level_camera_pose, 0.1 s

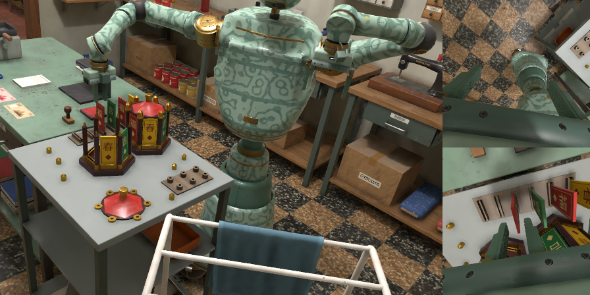R -374 694 1485, 1 100 1, 71 -1 71, 27. L 378 444 1201, 0 100 -1, -95 0 30, 110. Base. Camera 852, 7 50 87, 99 -13 0
R406674621501600501571499571027 L594611550500600499405500530110 B500500500

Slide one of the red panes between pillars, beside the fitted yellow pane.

R406674621501600501570499571027
